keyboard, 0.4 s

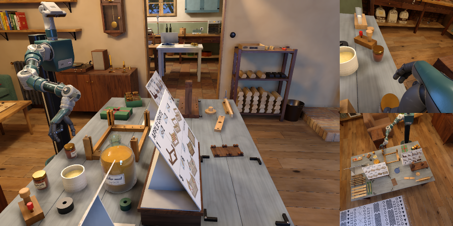R -512 534 956, 29 91 -28, -68 -1 -73, 61, tips 15 9 125, 24 85 125, 6 85 125, -10 40 66, -22 39 60. Base. Camera 656, -1 40 92, 100 1 0

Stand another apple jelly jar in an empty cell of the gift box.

> d2 f14 w3
